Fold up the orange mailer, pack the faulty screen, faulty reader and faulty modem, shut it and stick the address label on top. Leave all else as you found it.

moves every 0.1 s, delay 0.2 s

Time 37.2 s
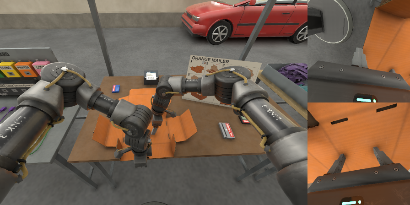C544 R497653356479598498509500400086e564562336 L486650307500600500492500600000e434552325

L499482511
L500488502
L500494496502500500540
L500505504509500501540
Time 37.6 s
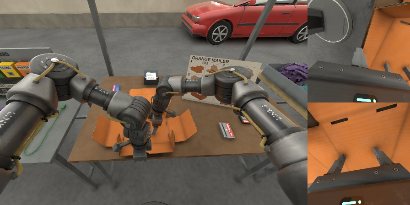C544 R497653356479598498508500400086e564562336 L485643310500600500492500600000e433547325

L499512517517500502540e520500500
L499510516514500501540
L499504508506500500526
hold
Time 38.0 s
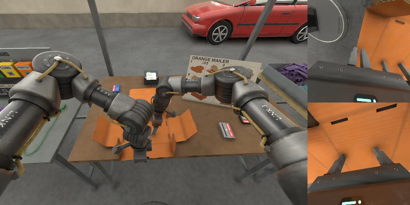C544 R497653356479598498508500400086e564562336 L485644312499599515492485599025e439546324

hold
hold
hold
hold
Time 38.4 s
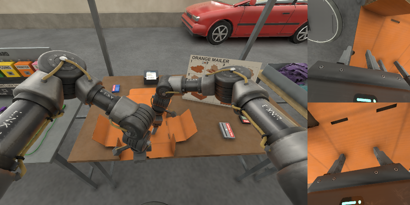C544 R497653356479598498508500400086e564562336 L485645313499598517492483598043e439546324

hold
L500501503
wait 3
L498513502
L496523503500500501500
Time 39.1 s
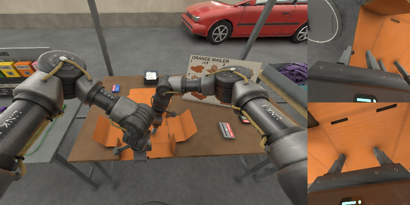C544 R497653356479598498508500400086e564562336 L485645313499598517492483598043e439546324

L496522503
L499512504
L499504505
L499500507
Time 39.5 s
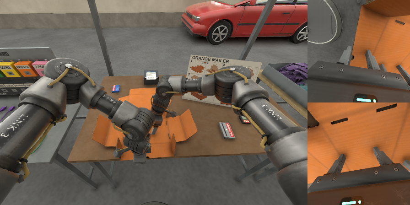C544 R497653356479598498508500400086e564562336 L484651314498598517492482598043e439552324

L499495506
L500491506
L499487509
L499484512
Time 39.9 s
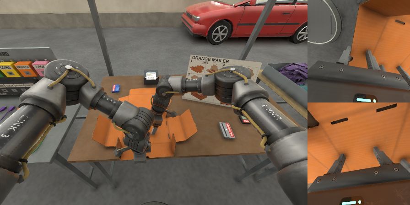C544 R497653357479598498508500400086e564562336 L484651315498598517492483598044e438551325

L499481517499500499500
L498481523497500499500
L498483526494499499500
L498488527492500499500e488488498
